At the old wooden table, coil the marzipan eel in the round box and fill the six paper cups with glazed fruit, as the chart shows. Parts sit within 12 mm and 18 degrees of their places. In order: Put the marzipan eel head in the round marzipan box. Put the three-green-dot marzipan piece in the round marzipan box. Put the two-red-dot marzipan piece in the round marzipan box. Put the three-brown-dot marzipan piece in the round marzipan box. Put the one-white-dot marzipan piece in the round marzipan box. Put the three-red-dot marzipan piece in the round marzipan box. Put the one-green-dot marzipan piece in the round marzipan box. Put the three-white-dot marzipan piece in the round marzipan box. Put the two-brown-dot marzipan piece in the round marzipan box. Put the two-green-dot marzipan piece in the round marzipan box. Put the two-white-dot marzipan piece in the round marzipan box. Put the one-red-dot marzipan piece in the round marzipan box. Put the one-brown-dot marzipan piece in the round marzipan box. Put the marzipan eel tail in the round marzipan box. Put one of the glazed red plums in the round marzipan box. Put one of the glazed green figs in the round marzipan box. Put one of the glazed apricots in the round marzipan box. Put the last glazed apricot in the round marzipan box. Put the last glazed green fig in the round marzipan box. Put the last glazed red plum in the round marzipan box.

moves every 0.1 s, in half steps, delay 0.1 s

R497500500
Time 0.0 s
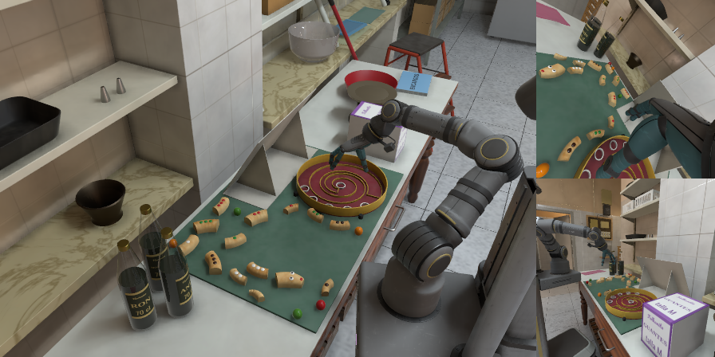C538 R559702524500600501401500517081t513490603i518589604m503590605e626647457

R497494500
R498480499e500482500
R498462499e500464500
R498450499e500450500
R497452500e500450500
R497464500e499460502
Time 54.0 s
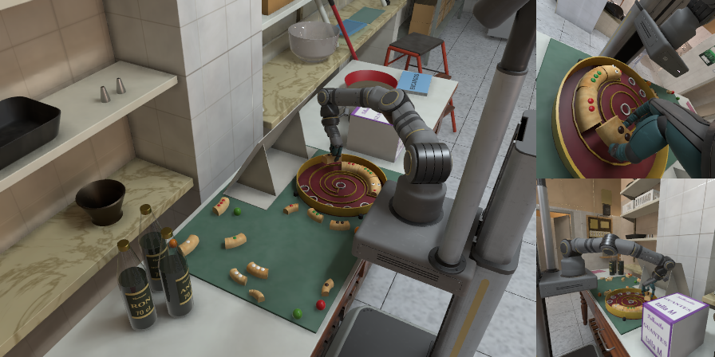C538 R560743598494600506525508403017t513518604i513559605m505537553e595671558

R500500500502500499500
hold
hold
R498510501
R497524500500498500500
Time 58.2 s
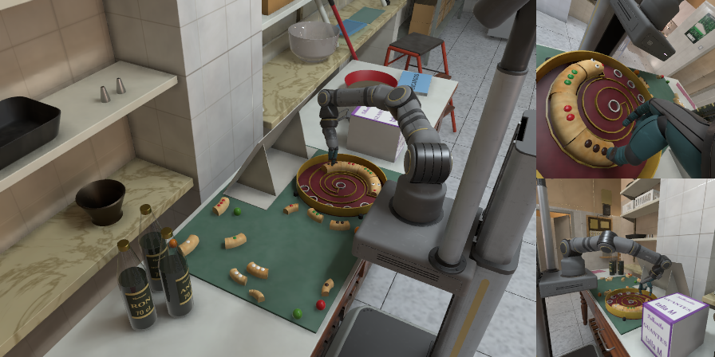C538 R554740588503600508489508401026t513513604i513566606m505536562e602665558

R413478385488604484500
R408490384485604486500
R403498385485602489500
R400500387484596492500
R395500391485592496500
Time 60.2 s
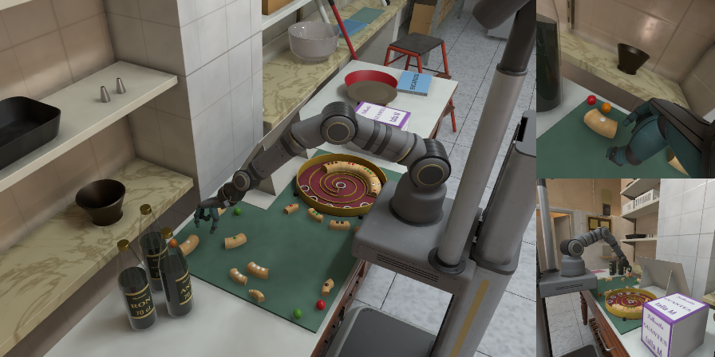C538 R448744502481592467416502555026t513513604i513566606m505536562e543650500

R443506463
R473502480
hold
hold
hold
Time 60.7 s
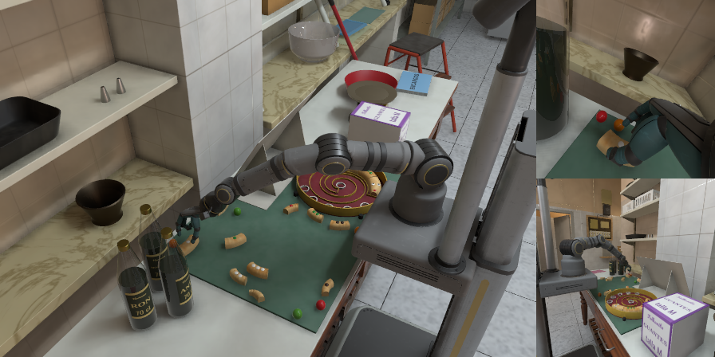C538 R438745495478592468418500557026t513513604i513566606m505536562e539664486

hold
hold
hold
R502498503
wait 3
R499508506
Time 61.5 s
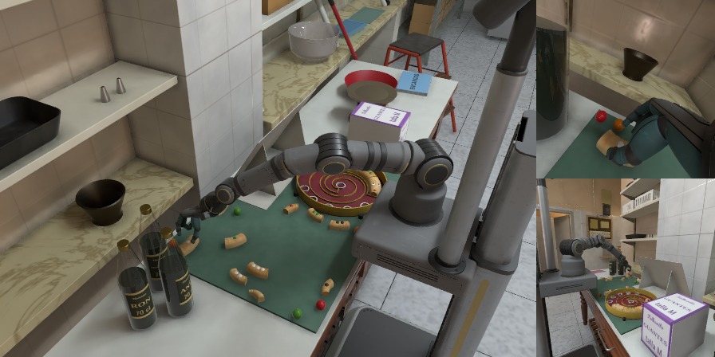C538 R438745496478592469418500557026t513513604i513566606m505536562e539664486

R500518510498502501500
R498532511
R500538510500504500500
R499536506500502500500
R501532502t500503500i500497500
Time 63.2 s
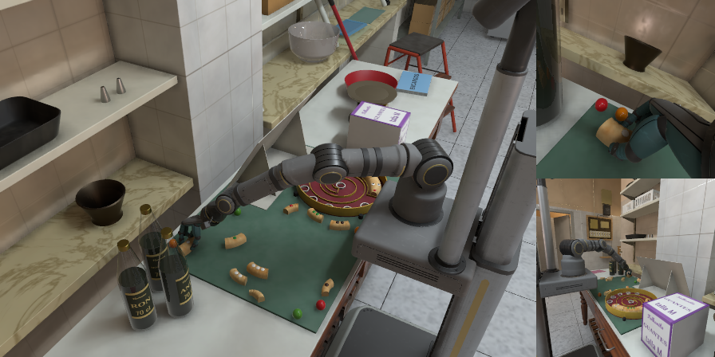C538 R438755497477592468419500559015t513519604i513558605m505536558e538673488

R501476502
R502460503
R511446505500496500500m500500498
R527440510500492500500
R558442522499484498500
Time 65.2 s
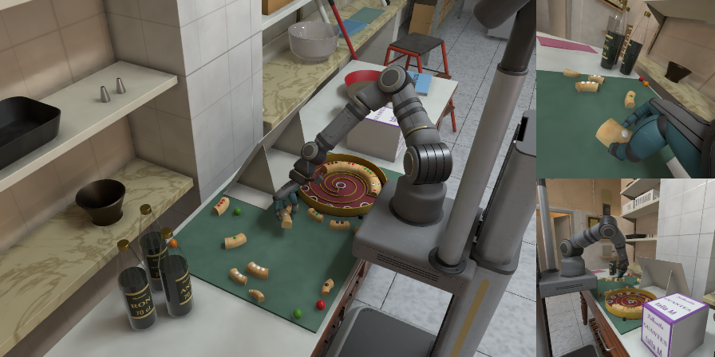C538 R514744516508592462403499478016t513519605i513558606m505537553e592649552

R504500502499498498500
R501500502
hold
hold
hold
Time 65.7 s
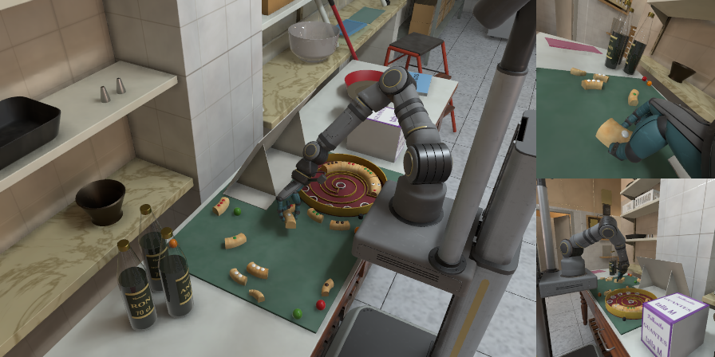C538 R515745516509592462403500476016t513519605i513558606m505537553e592650552

R497500500
hold
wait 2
R500510500
R500522500500498503500
R500534500
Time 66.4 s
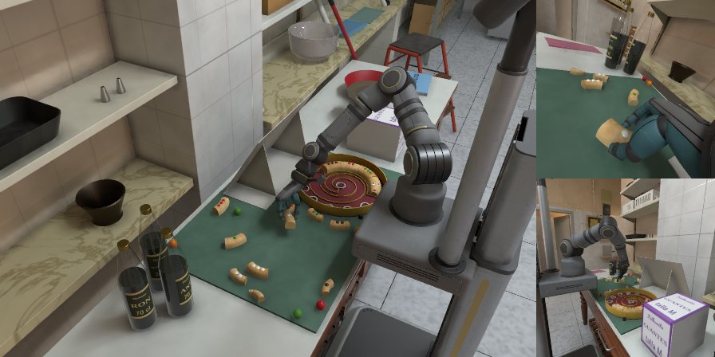C538 R515746516509592462403500476016t513519605i513558606m505537553e592651553

R501538502
R500536500
R500530500
R498520501
R500514500
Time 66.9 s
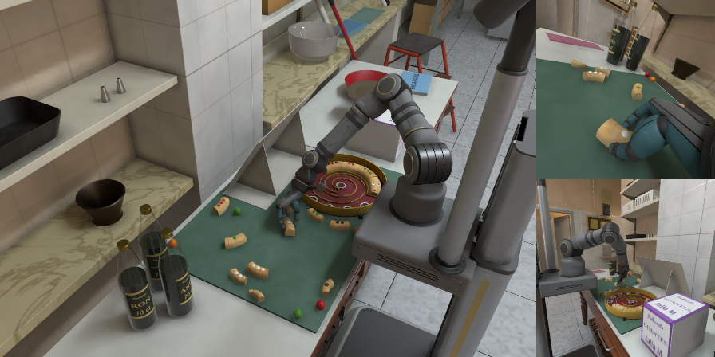C538 R515754516509592462403499475016t513519605i513558606m505537553e590658555

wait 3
Rt500507499i501493499
Rt499500500i500499500
Rt500499500i500501500
Rt500498500i500501500
Rt500498500i500502500
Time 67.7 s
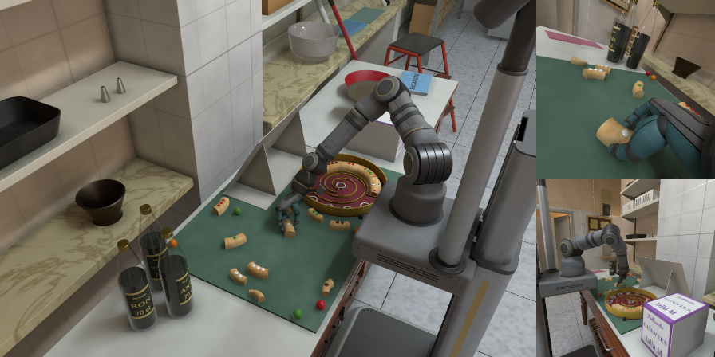C538 R515755516509592462403499475019t513517605i513560606m505537553e590659555

Rt500498500i500502500
Rt500495500i500507500m500499503
Rt500497500i500505500m500499506
Rm500499506
Rm500500505
Rm500501504
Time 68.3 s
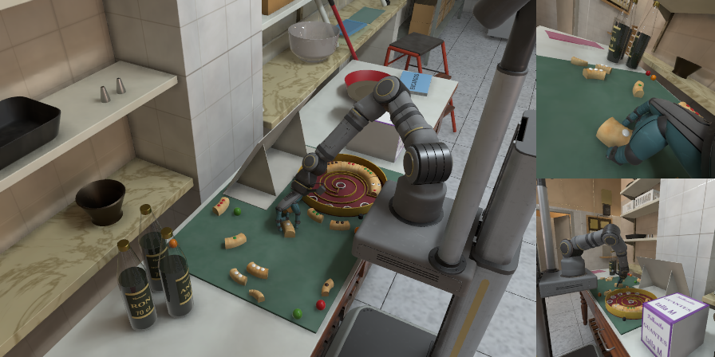C538 R515755516509592462403499475025t513513605i513566606m505536560e590659555

R501496502
R501490502i500499500
R500482500
R497476502500504500500
R494470505500512500500
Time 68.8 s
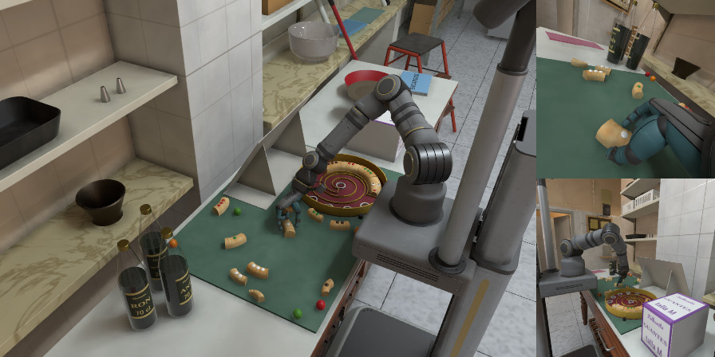C538 R515753516508592462403499476026t513513605i513565606m505537562e591656555

R487466509503530500500i500501500
R478466514503550500500
R472470516504572499500
R469478518504586499500
R470486517507596500500e459460468
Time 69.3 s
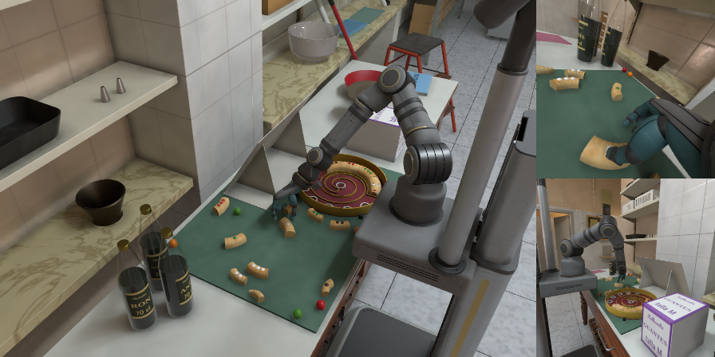C538 R509746519493593464402499517026t513513605i513566606m505537562e590646550

R472494516506598498500e445474469
R479498513506600495500e432488468
R484500509506600495500e424500467
R489500505506600495500e421514466
R492500503505600494500e419526467
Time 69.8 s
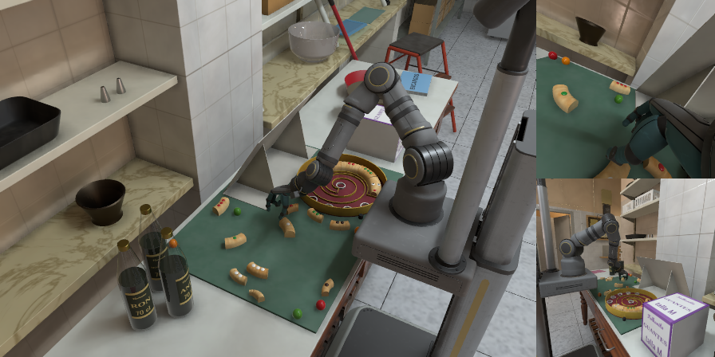C538 R504745523473594481442499582026t513513605i513566606m505537562e575643543

R496500498502598493500e422532468
R501500494501598492500
R506500491501600492500e429548468
R511502487501600492500e436552470
R514502485500600493500e446552473
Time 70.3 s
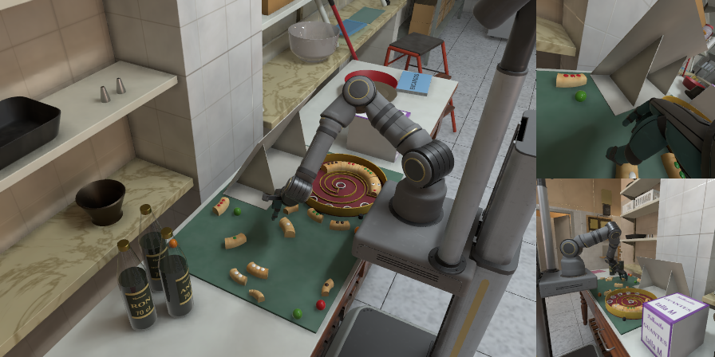C538 R504745523473596505516500599026t513513605i513566606m505537562e560652536

R518502484498600494500e454550474
R524500482495600494500e466546480
R529500482494598495500e476542488
R532500479495594496500e484538495
R535500480495590496500
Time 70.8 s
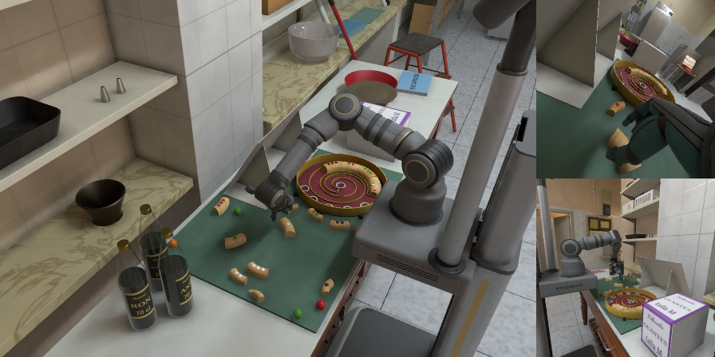C538 R509745519485597517576500565026t513513605i513566606m505537562e553660533

R531500482496576498500
R525500487496554498500
R514500492497532500500
R508500497
hold
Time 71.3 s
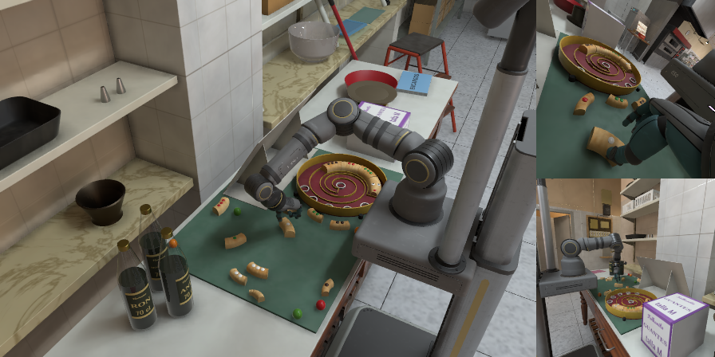C538 R515745516495598520597500523026t513513605i513566606m505537562e552665534

hold
hold
R501510502499498498500
R501520502499496498500
R500530500
R500536500500496500500
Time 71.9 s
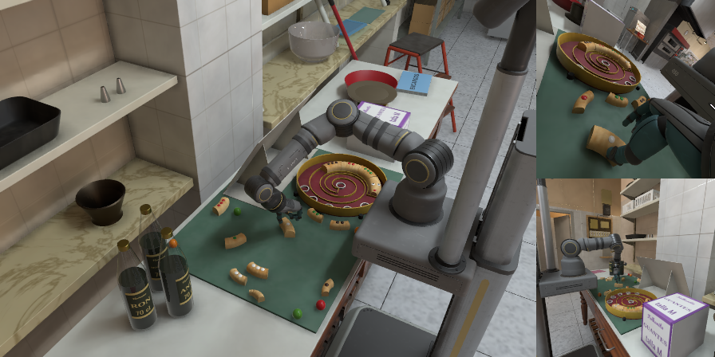C538 R515748516496598519597500524026t513513605i513566606m505537562e552667533

R500536500
R501532502t500503500i500496500
R501524502t500505500i500493500
R500516500t500505500i500493500
R500508500t500505500i500492500
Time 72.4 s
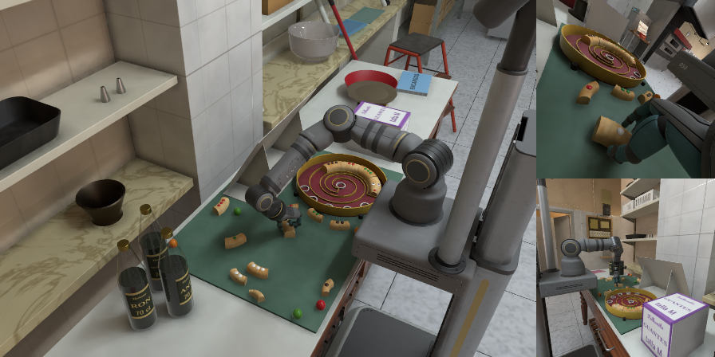C538 R515755516496598519597500525020t513516605i513561606m505537562e550670532

Rt500500499
Rt500505499i501492498
Rt500511498i501488497m500500497
Rt501516497i502486496
hold
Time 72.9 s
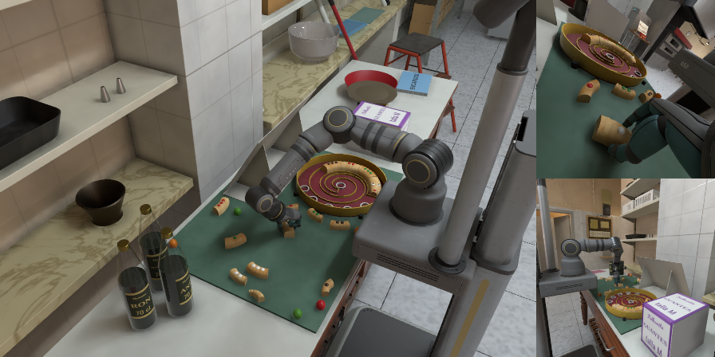C538 R515755516495598519597500525017t513518604i513557606m506537560e550671532

Rt501516497i502486496m500500497
R501498502
R501496502m500500497
R501490502
R501476502i502485496m500500498
R501462502500498500500
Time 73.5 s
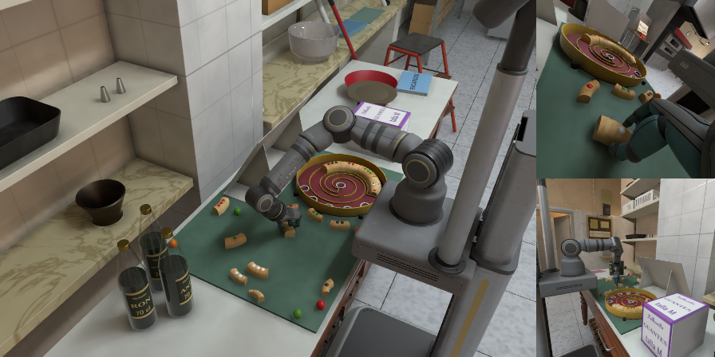C538 R515755516495598519597500525016t513518605i513557606m506537556e551669532

R504448509500490500500m500500498e515472514
R509440523500480500500
R521440549500460500500
R532444574500438500500m500501498
R540456595502418499500
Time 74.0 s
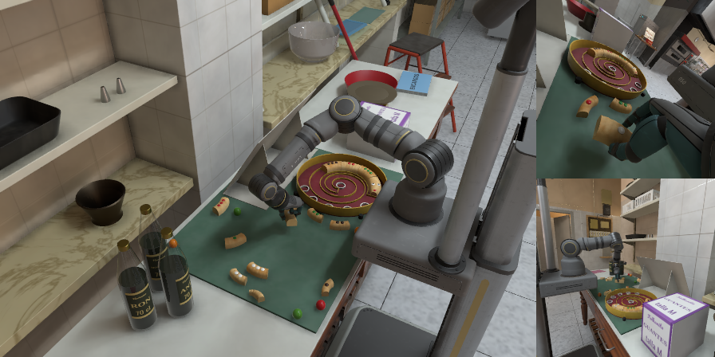C538 R517743521492598518591500541016t513519605i513557606m506537554e558659538

R545468609502408499500e603422546
R547482615502402499500e618428543
R548492616502402499500e631432533
R549496615502400499500e639434517
R549498615500400500500e646440503
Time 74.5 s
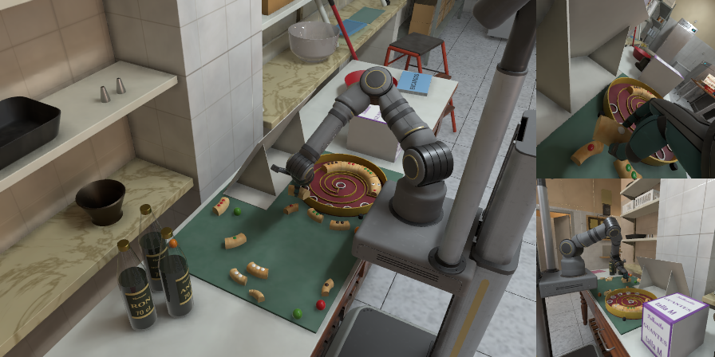C538 R527738546482598508540500592016t513519605i513557606m506538552e585642546

R548502616500400500500e642450491
R547508615500400500500e630468484
R545514616500400500500e609488487
R545518616500400500500e584506496
R544520611500406500500
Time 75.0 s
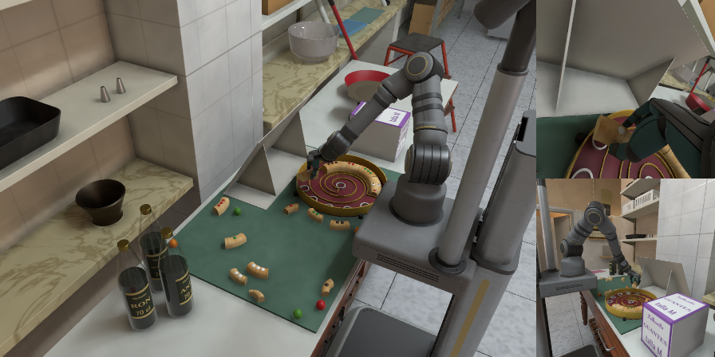C538 R537739571482598493463500593016t513519605i513557606m506538552e611636544

R541520604501414502500
R533516580501434502500
R522512553500456500500
R510508527500476500500
hold
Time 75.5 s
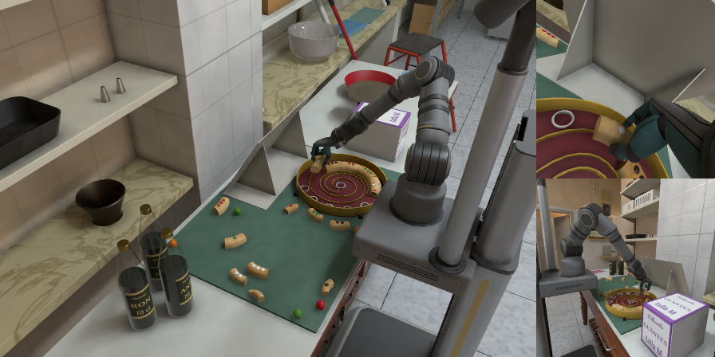C538 R545743589488598485420500560016t513519605i513557606m506538552e614641548

hold
R498498501
hold
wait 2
R498512497497502500500
R496526495
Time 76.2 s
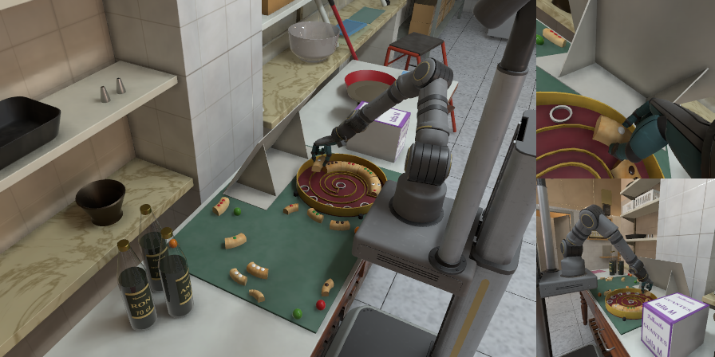C538 R545744589488598484419500558016t513519605i513557606m506538552e614642548

R498538497497504500500
R500540500
R501536502498504501500
R502530503500506500500
R502520503500506500500
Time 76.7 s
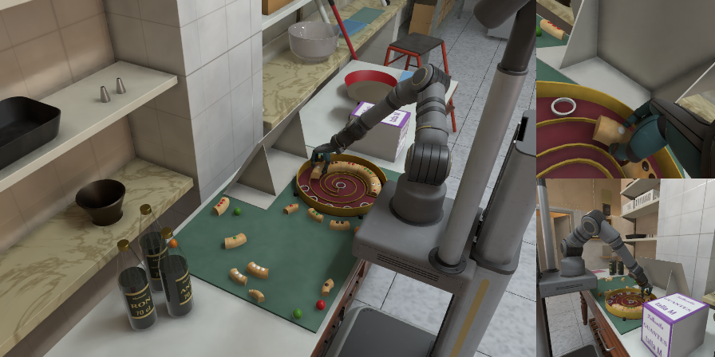C538 R545752589488598483421500561016t513519605i513557606m506538552e615649552

R502512503500506500500
R501506504
hold
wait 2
Rt501507498i501493498
Rt500501500i500499500
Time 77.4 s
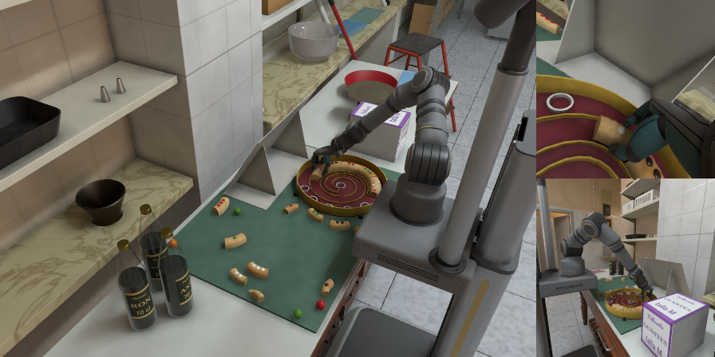C538 R545754590487598483422500563017t513518605i513557606m506538552e615650552

Rt500499500i500501500
Rt500499500i500501500
Rt500499500i500502500
Rt500498500i500502500
Rt500494500i500508500m500499504
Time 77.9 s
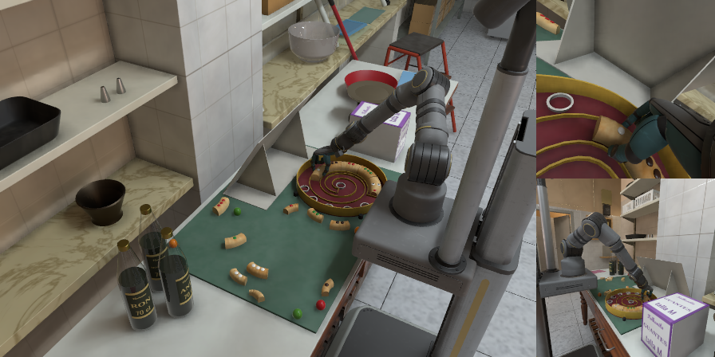C538 R545754590487598483422500563021t513516605i512560606m506538552e615650552

Rt500495500i500506500m500499505
Rt500498500m500500505
Rt500501500m500500505
R500498500m500500505
R499496498m500499504
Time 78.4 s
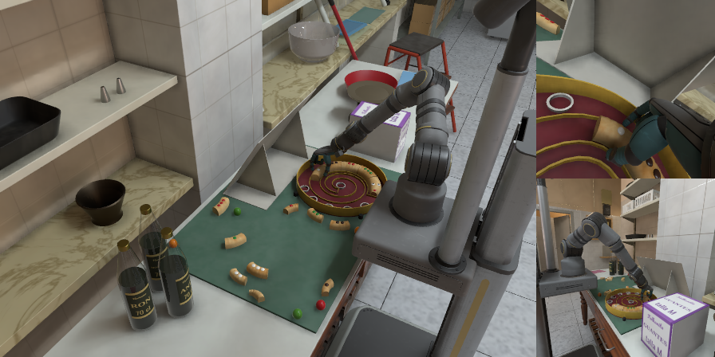C538 R545754590487598483422500563027t512512605i512566606m506537559e615650552

R499486498
R499472498
R496458491t500501500i500499500
R491448474502498499500
R475444439505498496500
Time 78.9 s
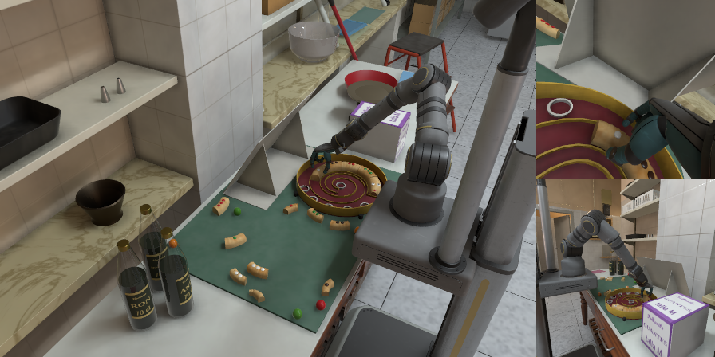C538 R545749589487598484422500563026t513513605i512566606m506536562e615644549

R458444395506496495500i500499499
R439454359509496491500
R424466342510494490500e447448465
R413480343512494489500
R405492356513492491500
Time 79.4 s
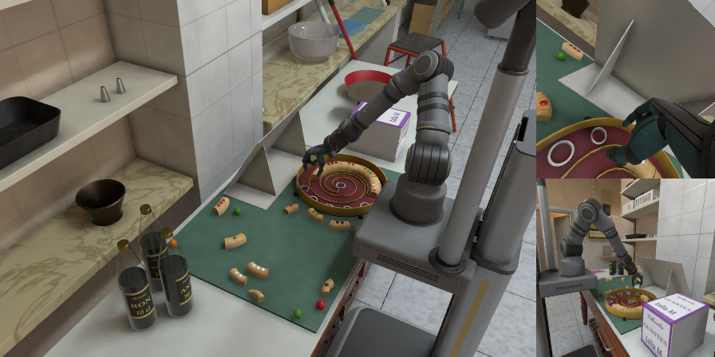C538 R533738562493599490420500560025t513513605i512565605m506536562e606631541

R398498374511492492500e391492483
R394500392511494492500e387506481
R389498413513494491500e387516478
R382498430513494491500e390524479
R376500449514492492500e396536480
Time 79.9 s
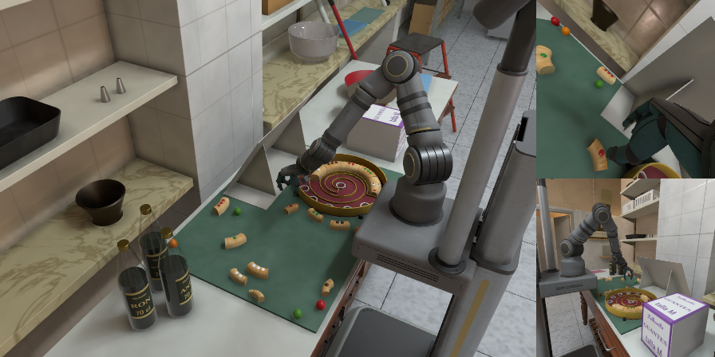C538 R510738537501600500417501556025t513513605i512565605m506536562e581632537

R370506468512492493500e400550482
R367514488512492493500e405566482
R362520507514494492500e408580483
R360526526514494492500
R364528540514494495500
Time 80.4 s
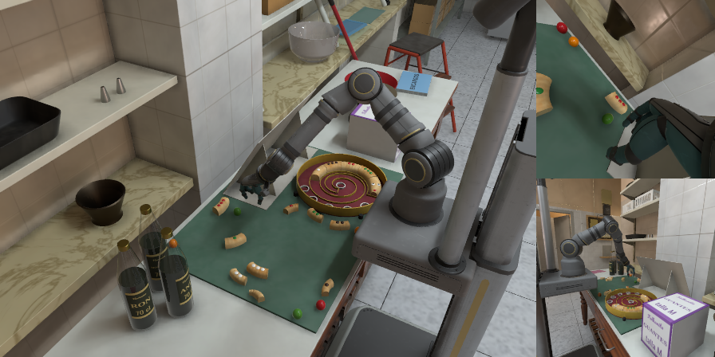C538 R480740533508599510415501552025t513513605i512565605m506536562e559648532

R383524546510494497500
R413518541509496499500
R448512531
R477506519504498502500
hold
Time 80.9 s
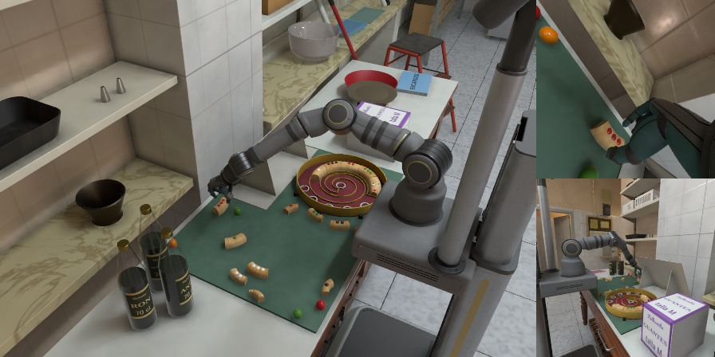C538 R459745540511598517413501549025t513513605i512565605m506536562e548663527

hold
hold
R501498502
R502504503
R502512506
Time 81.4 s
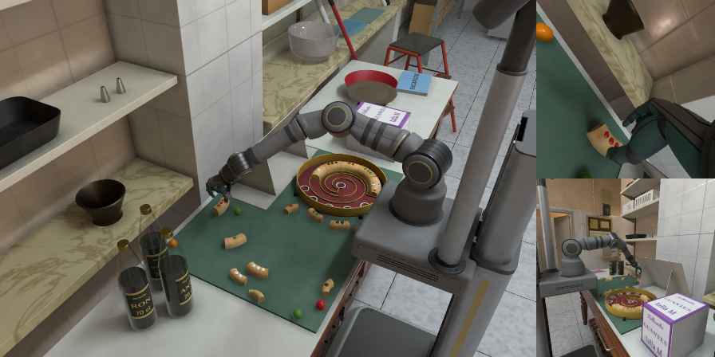C538 R459746541510598517413500549025t513513605i512565605m506536562e548663527

R501524509
R500532507
R501536504
R501534502
R501528502t500505499i500496500
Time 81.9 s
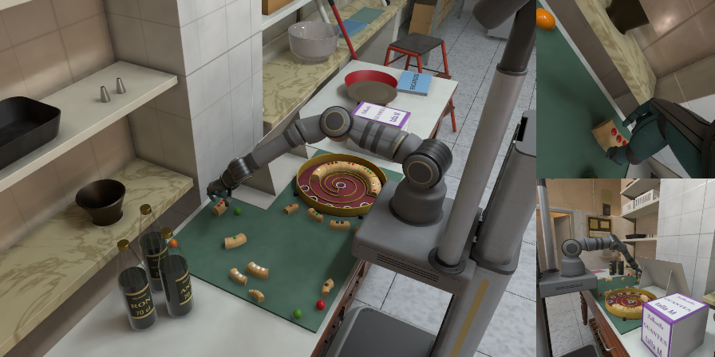C538 R459752542510598517413500549025t513513605i512565605m506536562e547668527

R500520503
R501512502t500505500i500496500
R501504502t500503500i500496500
R501500502t500503500i500496500
Rt500499500i501500500
Rt500505499i501496499m500500499
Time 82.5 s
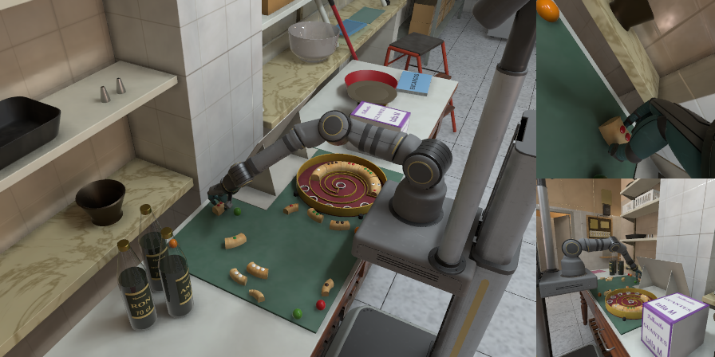C538 R459755542510598517413500549017t513518604i513560605m506536562e547670526

Rt501510498i501491498m500500497
Rt501514497i501488497
Rm500500497
Rt501513497i502487497m500500497
hold
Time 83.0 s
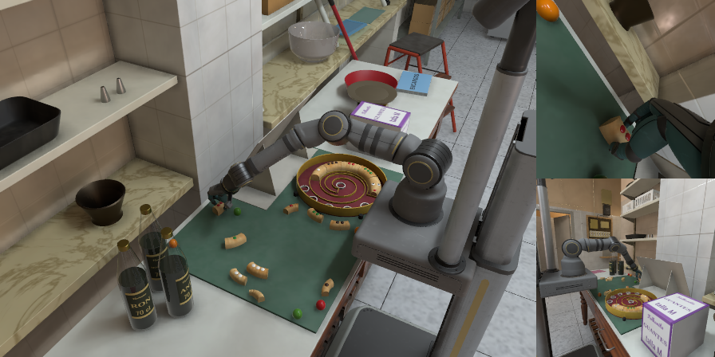C538 R459755542510598517413500549014t513521604i513558605m506536558e547670527

Rm500500497
Ri501488497
R503498500
Rm500500498
hold
R500498500
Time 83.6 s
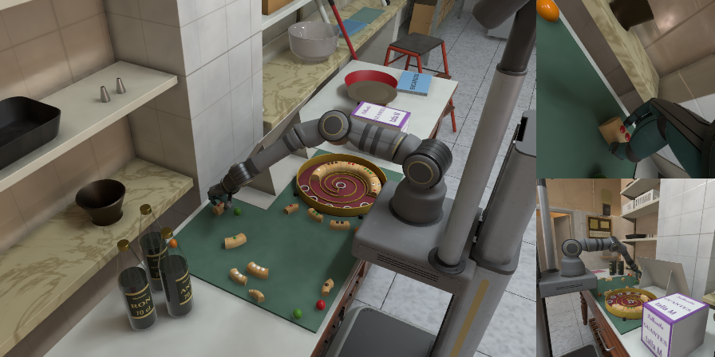C538 R459755542510598517413500549014t513521604i513558605m506536554e547670527

Rm500501499
R500494500
R501490502
R501476502
R503462500
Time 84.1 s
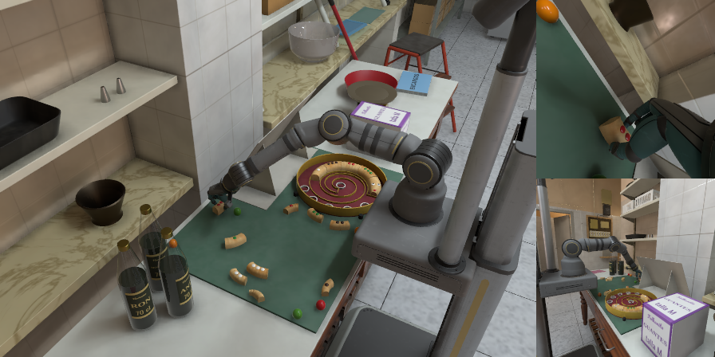C538 R459755542510598517413500549014t513521604i513558605m506537553e547669527

R512448496501504502500
R526440488500510500500
R554440475500522500500
R582444463500532500500e534418505
R608456451500542500500
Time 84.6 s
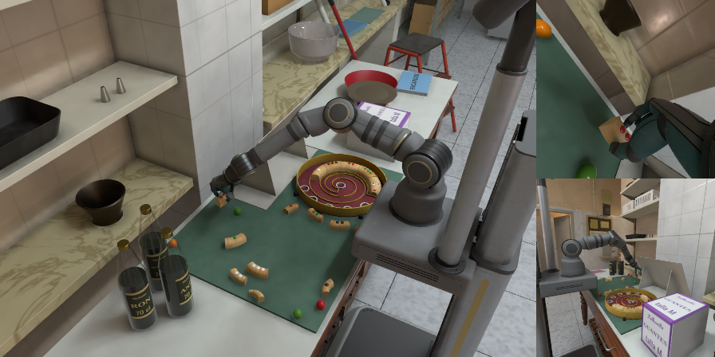C538 R465743539511598517417499556014t513521604i513558605m506537553e552655528

R622468443499546498500
R630488440499550498500
R630502440499552498500
R631516442499552498500
R630524440499552498500
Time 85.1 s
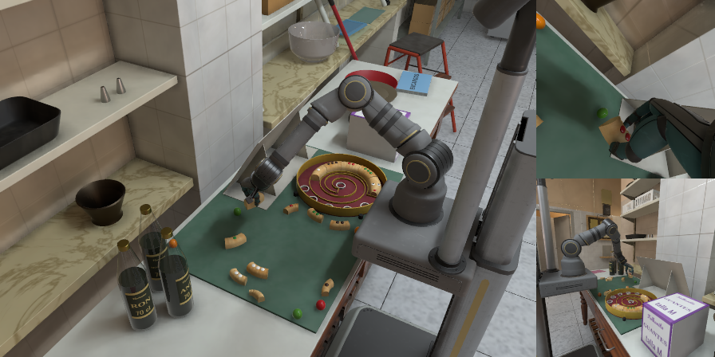C538 R493738526515598511443499582014t513521604i513558605m506537553e558640525

R625528444500548497500e499492488
R613526447500544497500
R588522461500534497500
R558516475499524498500
R531510488
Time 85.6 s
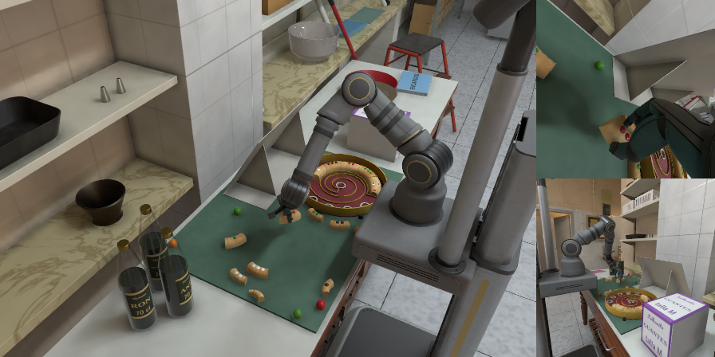C538 R517744514518598506472499596014t513521604i513558605m506537553e557639523

R512504493499506498500
hold
hold
hold
R500512503
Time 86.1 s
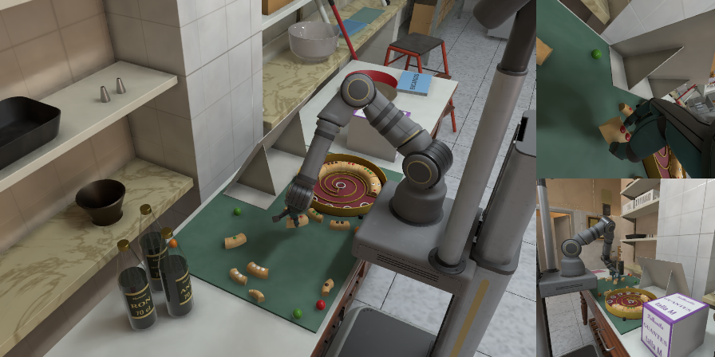C538 R520745513519598505476500597014t513521604i513558605m506537553e557640522

R501524504499498498500
R502536503
R501538502
R501536502
R500528500
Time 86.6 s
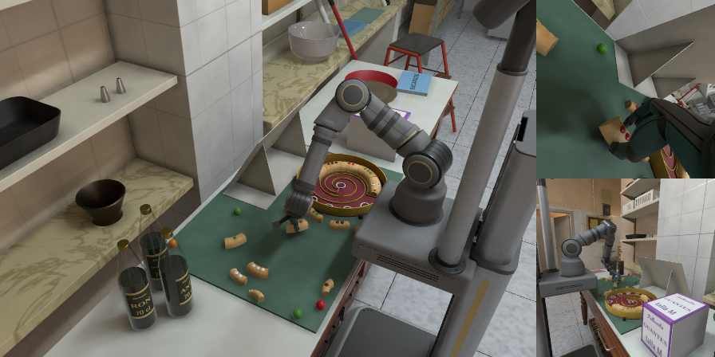C538 R520752513520598504475501597014t513521604i513558605m506537553e554645523

R501520502
R500512500
R501506502
hold
R500500503
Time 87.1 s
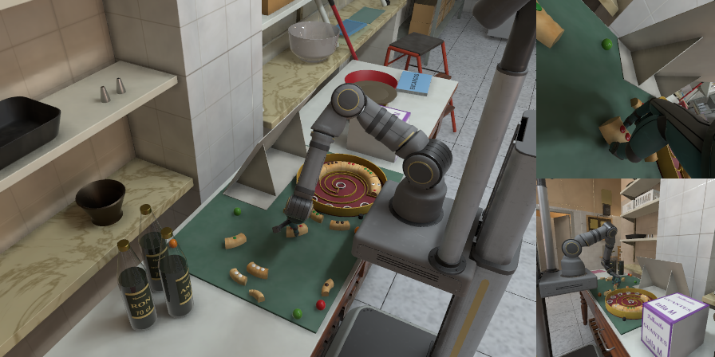C538 R520755513520598504475501597014t513521604i513558605m506537553e552647523

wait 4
Rt501506499i501494499
Rt500499500i500499500
Ri500501500
Rt500499500i500502500
Rt500499500i500502500
Rt500498500i500502500
Rt500496500i500503500
Rt500497500i500502500
Ri500502500m500499504
Rt500499500m500499506
Ri500501500m500499506
